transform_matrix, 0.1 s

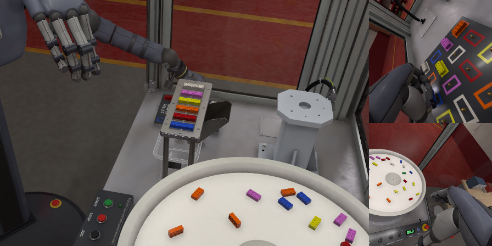R 610 -14 1381, 0 0 -100, 100 0 0, 96, tips 15 -12 123, 21 106 124, 4 106 125, -13 107 122, -28 104 102. L 200 708 741, -15 21 -97, -78 -63 -1, 0, tips 17 -41 102, 20 -52 105, 7 -44 64, -10 -42 57, -22 -41 51. Base. Camera 1146 -297 1721, -55 56 -62, 68 73 6
right matrix: 0.000 1.000 0.000 0.610 1.000 0.000 0.003 -0.014 0.003 0.000 -1.000 1.381; gripper: 0.096; thumb: 0.015 -0.012 0.123; index: 0.021 0.106 0.124; middle: 0.004 0.106 0.125; ring: -0.013 0.107 0.122; little: -0.028 0.104 0.102
left matrix: 0.609 -0.778 -0.154 0.200 -0.749 -0.628 0.210 0.708 -0.260 -0.012 -0.965 0.741; gripper: 0.000; thumb: 0.017 -0.041 0.102; index: 0.020 -0.052 0.105; middle: 0.007 -0.044 0.064; ring: -0.010 -0.042 0.057; little: -0.022 -0.041 0.051
base: 0.000 0.000 0.000

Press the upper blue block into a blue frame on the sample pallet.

right matrix: 0.000 1.000 0.000 0.610 1.000 0.000 0.000 -0.011 0.000 0.000 -1.000 1.381
left matrix: 0.609 -0.776 -0.161 0.196 -0.749 -0.630 0.204 0.709 -0.260 -0.003 -0.966 0.736; thumb: 0.018 -0.037 0.105; index: 0.019 -0.056 0.107; middle: 0.006 -0.044 0.068; ring: -0.010 -0.041 0.059; little: -0.021 -0.041 0.053
